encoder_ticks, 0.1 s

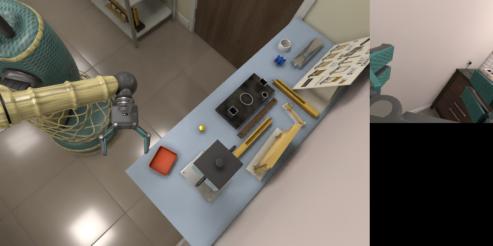R joints 165 31 24 118 -113 -111 -72, 636 -454 377, 20 -98 -7, -96 -21 18, 112. Torso joints 452. Base. Camera 793 -585 1091, 1 33 -94, 99 11 5
3930,2406,2317,3392,758,785,1229,112,452,0,0,2048

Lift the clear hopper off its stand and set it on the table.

3935,2409,2315,3397,757,785,1229,112,452,27,0,2061
